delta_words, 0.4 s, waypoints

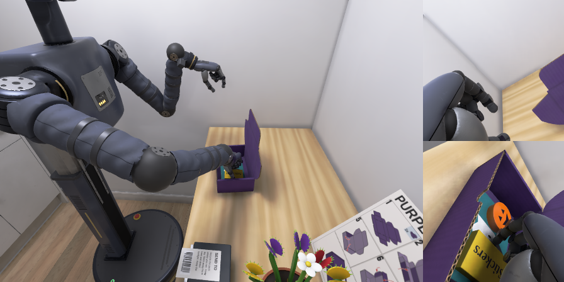R 71 625 642, 31 95 -2, 6 0 100, 43, tips 15 7 124, 15 86 125, 6 44 74, -10 40 66, -22 39 60. L 15 312 857, 35 94 2, -94 35 -5, 18, tips 15 -23 125, 15 -70 125, 6 -43 74, -10 -40 66, -22 -39 60. Base. Camera 660, -2 57 82, 100 4 0

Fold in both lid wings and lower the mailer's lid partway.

R left 2 up 94 near 9 tipaway 1 cw 3 tipleft 1t500500500i500500500m500500500r500500500l500500500 L right 36 down 108 near 7 tipnear 15 cw 3 tipleft 15 close 1t500499500i499500500m499500500r500500501l500500500 B500500500
